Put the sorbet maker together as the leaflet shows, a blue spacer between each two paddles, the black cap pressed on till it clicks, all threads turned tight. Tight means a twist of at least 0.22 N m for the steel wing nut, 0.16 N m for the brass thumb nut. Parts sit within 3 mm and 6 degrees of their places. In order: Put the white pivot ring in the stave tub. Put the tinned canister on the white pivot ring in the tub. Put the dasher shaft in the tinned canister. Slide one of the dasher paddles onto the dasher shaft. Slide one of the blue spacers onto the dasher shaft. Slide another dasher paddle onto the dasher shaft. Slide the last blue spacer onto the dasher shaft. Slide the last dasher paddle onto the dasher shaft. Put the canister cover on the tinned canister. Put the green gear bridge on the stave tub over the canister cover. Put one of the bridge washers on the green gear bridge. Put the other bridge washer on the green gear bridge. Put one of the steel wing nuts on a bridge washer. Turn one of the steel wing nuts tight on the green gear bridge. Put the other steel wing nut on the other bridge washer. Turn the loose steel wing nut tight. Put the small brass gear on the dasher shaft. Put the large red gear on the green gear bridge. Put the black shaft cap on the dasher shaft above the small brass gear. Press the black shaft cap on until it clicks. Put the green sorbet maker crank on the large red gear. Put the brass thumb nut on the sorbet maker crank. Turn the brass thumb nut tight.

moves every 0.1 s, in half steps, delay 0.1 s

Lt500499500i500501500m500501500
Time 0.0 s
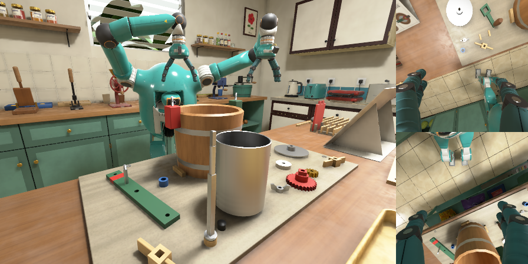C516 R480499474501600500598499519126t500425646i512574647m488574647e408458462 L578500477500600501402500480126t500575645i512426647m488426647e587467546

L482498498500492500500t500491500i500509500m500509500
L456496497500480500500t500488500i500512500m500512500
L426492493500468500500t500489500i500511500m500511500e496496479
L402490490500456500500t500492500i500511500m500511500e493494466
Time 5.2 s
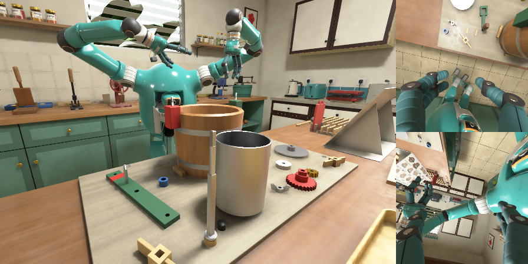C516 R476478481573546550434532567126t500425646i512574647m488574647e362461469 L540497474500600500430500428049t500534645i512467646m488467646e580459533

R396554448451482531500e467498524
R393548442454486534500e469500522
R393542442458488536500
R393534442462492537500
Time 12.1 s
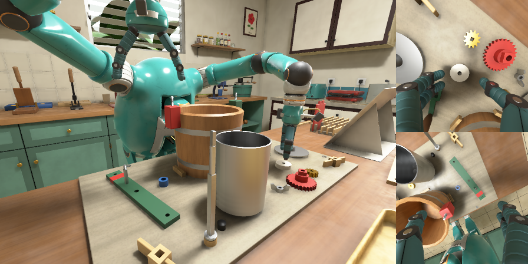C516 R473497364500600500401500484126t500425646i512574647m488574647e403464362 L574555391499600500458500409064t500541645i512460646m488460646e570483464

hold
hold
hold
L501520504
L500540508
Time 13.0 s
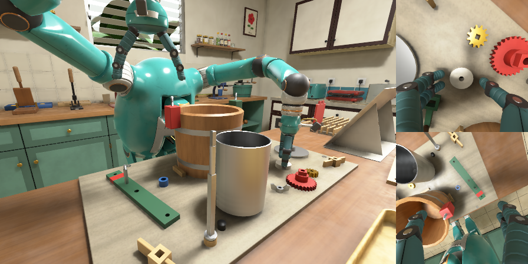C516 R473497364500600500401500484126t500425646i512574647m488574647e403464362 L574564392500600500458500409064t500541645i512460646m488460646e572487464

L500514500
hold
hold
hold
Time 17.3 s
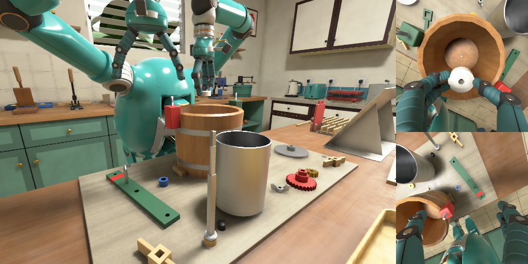C516 R473497364500600500401500484126t500425646i512574647m488574647e403464362 L505509398500600499459499409038t500527645i512472646m488472647e546449461

L496572499
L500588500
L500592500
L500592500
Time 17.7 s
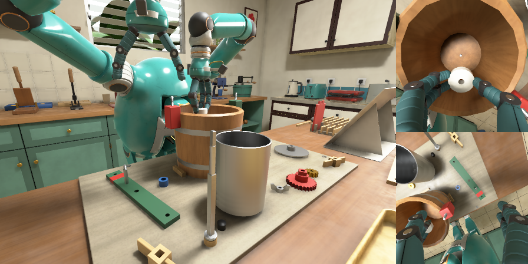C516 R473497364500600500401500484126t500425646i512574647m488574647e403464362 L504525398500600499459499409038t500527645i512472646m488472647e547454458

L502590500e506534481
L500586500e502532480
L500582502e502534480
L500570500e503532484
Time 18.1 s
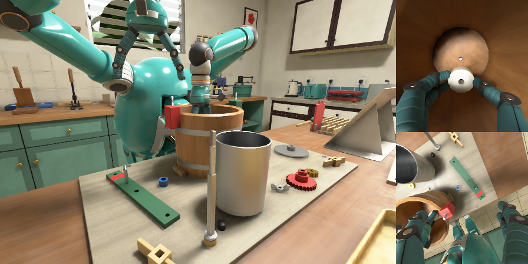C516 R473496364500600500401500484126t500425646i512574647m488574647e403463362 L504544398500600499459500409038t500527645i512472646m488472647e549462454

L500554500e501528486
L500528500e500516492
L500508500e498504498
L500502502e500500500
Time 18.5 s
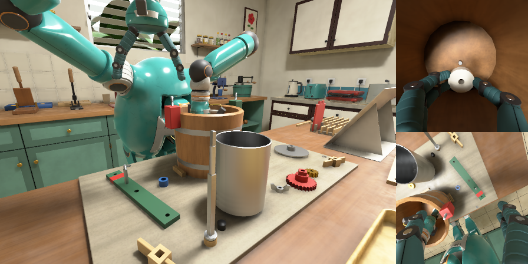C516 R473497364500600500401500484126t500425646i512574647m488574647e403463363 L504554398500600499459499409038t500527645i512472646m488472647e549467451

Le498498500
hold
hold
hold
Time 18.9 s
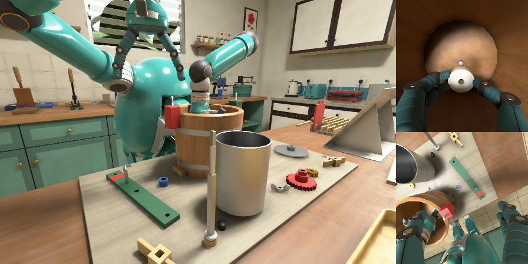C516 R473497364500600500401500484126t500425646i512574647m488574647e403464362 L504554399500600499458499409038t500527645i512472646m488472647e549467451

hold
L511504496502500500500
L522508492
L527510489502500502500
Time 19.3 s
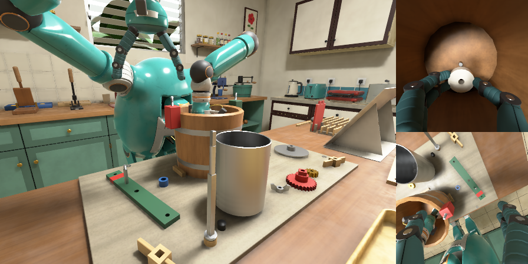C516 R473497364500600500401500484126t500425646i512574647m488574647e403464362 L505554398500600500458500409038t500527645i512472646m488472647e549467451

L526508491
L518506493
L509504496
L502506498
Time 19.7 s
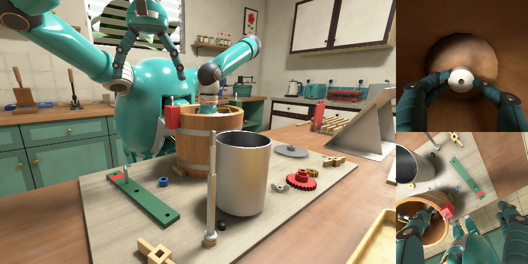C516 R473497364500600500401500484126t500425646i512574647m488574647e403464362 L510556396499600501458500409038t500527645i512472646m488472647e552470451

L502510498
L500512500
L500512500
L500512500
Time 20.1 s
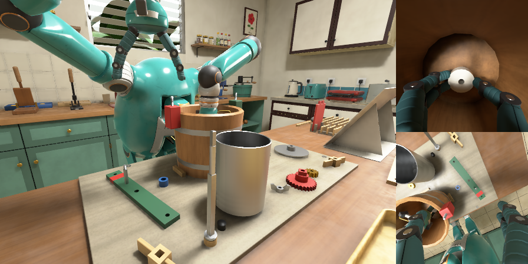C516 R473497364500600500401500484126t500425646i512574647m488574647e403464362 L510558396499600500458500409038t500527645i512472646m488472647e552471451

L500512500
hold
hold
hold
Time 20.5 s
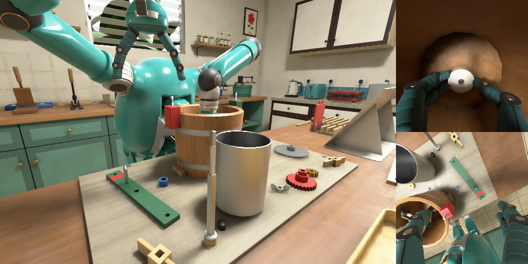C516 R473497364500600500401500484126t500425646i512574647m488574647e403464362 L510560396499600501458500409038t500527645i512472646m488472647e552472450

L500506500
L500512500
L500512500
hold
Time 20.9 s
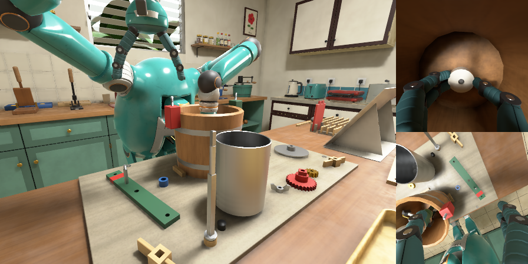C516 R473497364500600500401500484126t500425646i512574647m488574647e403464362 L510562396499600500458500409038t500527645i512472646m488472647e552473450

hold
R524512491498502500500 L500498500t500491498i500508499m500508498
R553526482494502499500 Lt500497499i500503499m500503499
R577536475492502500500 L500498498t500501500i500499500m500499500
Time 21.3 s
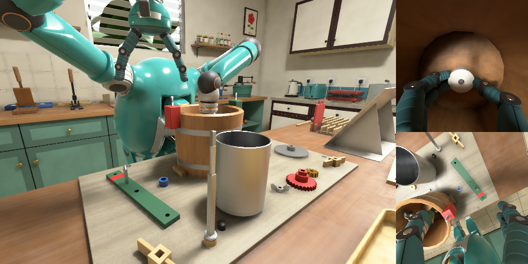C516 R477498363500600499401500485126t500425646i512574647m488574647e405464362 L510562396499600500458500409039t500528645i512472646m488472647e552473450

R588542471490502498500 L500496500t500502500i500498500m500498500
R594544468488504498500e577498493 L500496500t500503500i500497500m500497500
R594544468486504497500 L500492500t500504500i500496500m500496500
R596544468486502497500 L502468500t500509500i500492500m500491500
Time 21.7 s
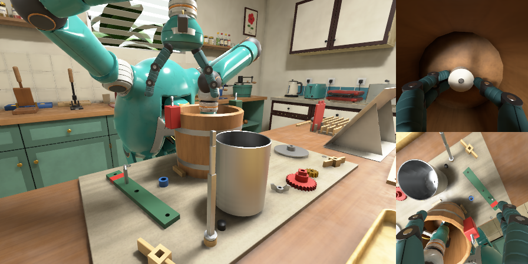C516 R496507356500600492401499487126t500425646i512574647m488574647e420464360 L510561396499600500458500409044t500531645i512469646m488469647e552473450

R596546468489502496500 L502440500
R594544468489504496500 L500412500t500506500m500495500
R592542468488504498500 L500392500502500500500e493446523
R581536473488502498500 L500380498
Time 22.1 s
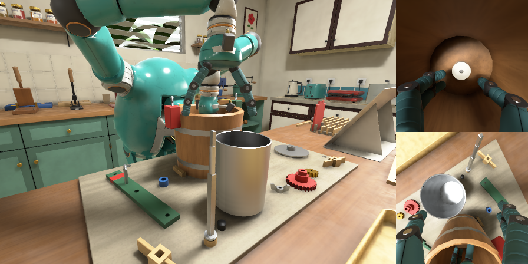C516 R516517349501599484401499490126t500425646i512574647m488574647e439466360 L510546396499600500458500409060t500539645i512462646m488462647e552467453

R563528480491502496500 L500380500
R533516488 L500384500
R511504494 L500386500
L500406500
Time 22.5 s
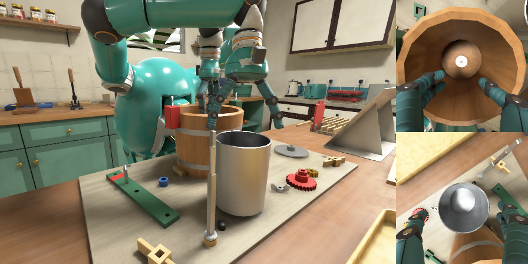C516 R527522345501598479400500491126t500425646i512574647m488574647e452470362 L510520396499600501458500409060t500539645i512462646m488462647e550456458

L502432502
L514452519500498500500e503474525
L533466539500494500500e524474544
L552482566500490500500e548480567
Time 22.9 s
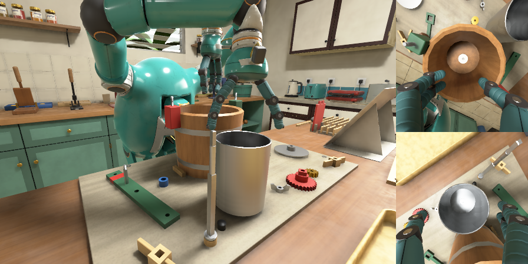C516 R527522345502598479400500491126t500425646i512574647m488574647e451470362 L512506399499600501459500409060t500539645i512462646m488462647e548450462

R500500502 L567498585500486498500e563488584
L575508595500486498500e566494595
L575510595500486498500
L571514592500486500500
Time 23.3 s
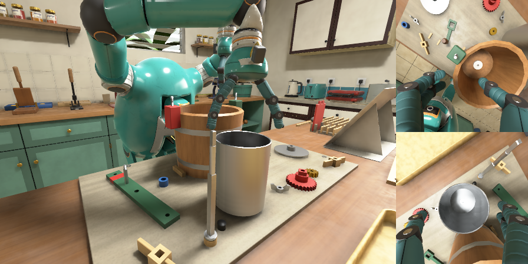C516 R527522345502598479400500491126t500425646i512574647m488574647e451470362 L526506417499600500469500405060t500539645i512462646m488462647e561447480

L571516592502486500500
L573518592502486498500e540518604
L571522592500486498500e534524607
L566540587500486498500e531534600
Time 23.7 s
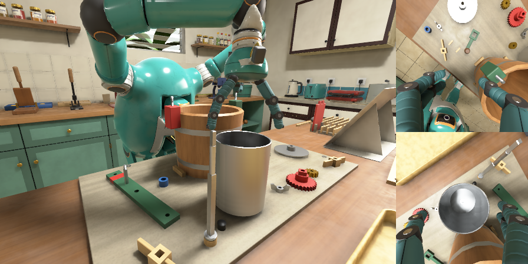C516 R527522345502598479400500491126t500425646i512574647m488574647e451470362 L542510437500600500479500402060t500539645i512462646m488462647e572450502

L560562575502486498500e527542587
L544586556502488500500e521544559
L529604537500490500500e520544535
L515614517500492500500e519538506
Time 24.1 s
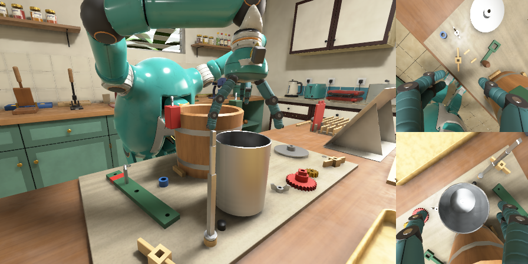C516 R527522345502598479400500491126t500425646i512574647m488574647e451470362 L553525452500600500488500401060t500539645i512462646m488462647e578459521

L505614505500494500500e517532485
L498602500500496498500e515528475
L498578500e513524478
L500544502500498500500
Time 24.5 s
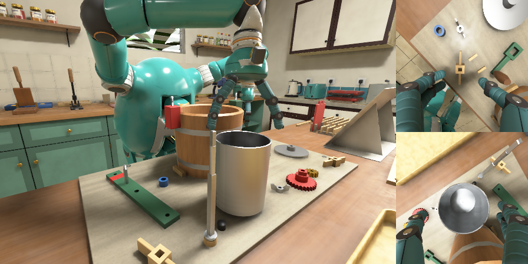C516 R527522345502598479400500491126t500425646i512574647m488574647e451470362 L554548453500600500492500400060t500539645i512462646m488462647e582466519

hold
L500500500
hold
hold
hold
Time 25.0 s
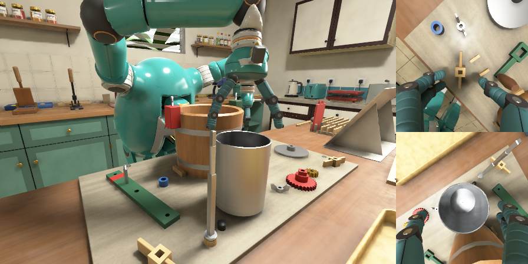C516 R527522345502598479400500491126t500425646i512574647m488574647e451470362 L554551454500600500493500400060t500539645i512462646m488462647e583468518

R497518504
R494536507
R495544503e495508495
R498540500e495510495
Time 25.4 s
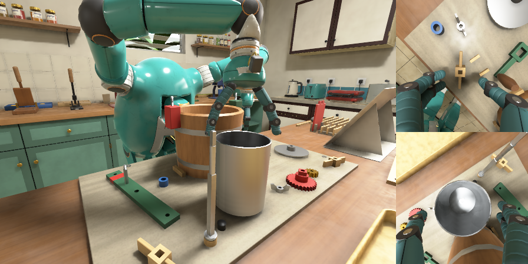C516 R526527346502598479400500491126t500425646i512574647m488574647e451471361 L554551454500600500493500400060t500539645i512462646m488462647e583468518

R501530496e497512495
R499524496
R500514498
hold
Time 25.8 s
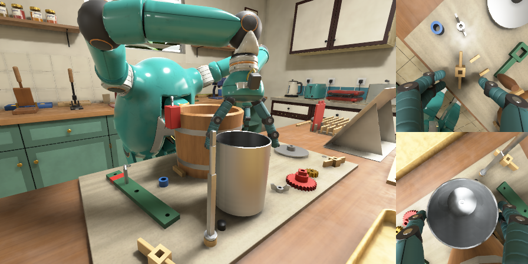C516 R526533346502598479400500491126t500425646i512574647m488574647e450473360 L554551454500600500493500400060t500539645i512462646m488462647e583468518

R500500500
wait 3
Rt500505500i500495500m500495500
R500498500
Rt500504500i500496500m500496500
Rt500504500i500496500m500496500
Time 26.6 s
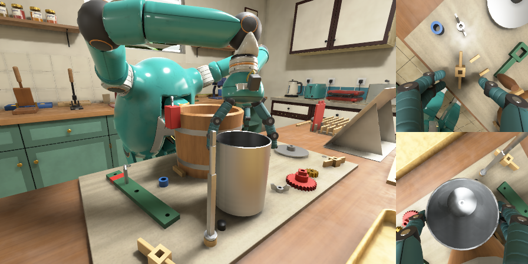C516 R526533345502598479400500491122t500430646i512569647m488569647e450473360 L554551454500600500493500400060t500539645i512462646m488462647e583468518

Ri500496500m500496500
Rt500503500i500496500m500496500
Rt500503500i500496500m500501500
Ri500501500
Rt500505501i500495501m500494501
Rt500513503i500488502m500486502
Rt500520503i500481503m500481503
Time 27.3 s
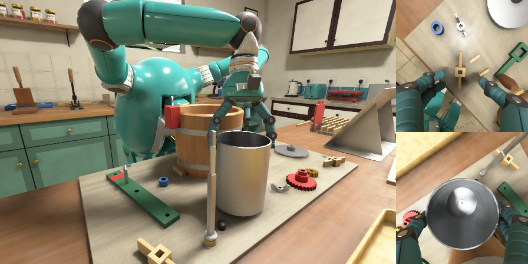C516 R526533345502598479400500491113t500435646i512565647m488565647e450473360 L554551454500600500493500400060t500539645i512462646m488462647e583468518

Rt500520503m500483503
Rt500521502i500482502m500482502
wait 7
R500466500
R500432500
R502404500
